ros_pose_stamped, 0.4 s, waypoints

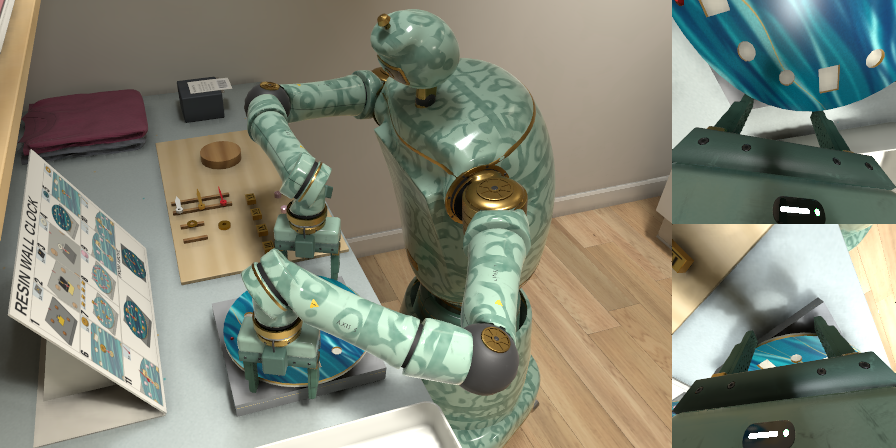R 441 134 50, -1 0 -100, -91 41 1, 80. L 549 366 50, 0 1 -100, -90 43 1, 80. Base. Camera 663 972 820, -25 -76 -60, -95 31 1
right_pose: {position: {x: 0.4407, y: 0.1337, z: 0.0500}, orientation: {x: 0.543, y: -0.839, z: -0.003, w: 0.007}}
right_gripper: {position: 0.0805}
left_pose: {position: {x: 0.5485, y: 0.3661, z: 0.0502}, orientation: {x: -0.535, y: 0.845, z: 0.005, w: 0.001}}
left_gripper: {position: 0.0800}
base: {forward: 0.0000, left: 0.0000, turn_left: 0.000}

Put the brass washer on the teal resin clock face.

right_pose: {position: {x: 0.4367, y: 0.1251, z: 0.0591}, orientation: {x: 0.548, y: -0.837, z: -0.004, w: 0.000}}
right_gripper: {position: 0.0800}
left_pose: {position: {x: 0.5524, y: 0.3724, z: 0.0586}, orientation: {x: -0.540, y: 0.842, z: 0.002, w: -0.005}}
left_gripper: {position: 0.0795}
base: {forward: 0.0000, left: 0.0002, turn_left: 0.000}
